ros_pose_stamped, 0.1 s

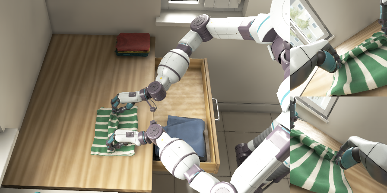R 812 -186 142, 50 0 -86, 86 -3 50, 0, tips 24 52 151, 32 70 155, 6 65 152. L 818 49 141, 50 -1 -87, -86 3 -50, 0, tips 22 -53 151, 28 -70 154, 6 -65 152. Base. Camera 682 1061 1618, -1 -67 -74, -100 1 1
right_pose: {position: {x: 0.8125, y: -0.1857, z: 0.1415}, orientation: {x: 0.692, y: 0.673, z: 0.186, w: 0.182}}
right_gripper: {position: 0.0000}
right_thumb: {thumb_x: 0.0240, thumb_y: 0.0524, thumb_z: 0.1515}
right_index: {index_x: 0.0316, index_y: 0.0702, index_z: 0.1547}
right_middle: {middle_x: 0.0057, middle_y: 0.0648, middle_z: 0.1520}
left_pose: {position: {x: 0.8178, y: 0.0494, z: 0.1413}, orientation: {x: -0.672, y: 0.693, z: -0.183, w: 0.184}}
left_gripper: {position: 0.0000}
left_thumb: {thumb_x: 0.0219, thumb_y: -0.0528, thumb_z: 0.1512}
left_index: {index_x: 0.0283, index_y: -0.0704, index_z: 0.1541}
left_middle: {middle_x: 0.0061, middle_y: -0.0650, middle_z: 0.1518}
base: {forward: 0.0000, left: 0.0000, turn_left: 0.000}

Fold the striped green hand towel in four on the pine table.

right_pose: {position: {x: 0.8239, y: -0.1858, z: 0.1421}, orientation: {x: 0.692, y: 0.673, z: 0.186, w: 0.183}}
right_thumb: {thumb_x: 0.0258, thumb_y: 0.0780, thumb_z: 0.1392}
right_index: {index_x: 0.0292, index_y: 0.0495, index_z: 0.1461}
right_middle: {middle_x: 0.0066, middle_y: 0.0600, middle_z: 0.1493}
left_pose: {position: {x: 0.8293, y: 0.0496, z: 0.1414}, orientation: {x: -0.672, y: 0.693, z: -0.183, w: 0.185}}
left_thumb: {thumb_x: 0.0251, thumb_y: -0.0790, thumb_z: 0.1391}
left_index: {index_x: 0.0288, index_y: -0.0504, index_z: 0.1459}
left_middle: {middle_x: 0.0069, middle_y: -0.0600, middle_z: 0.1497}
base: {forward: 0.0000, left: -0.0001, turn_left: 0.000}
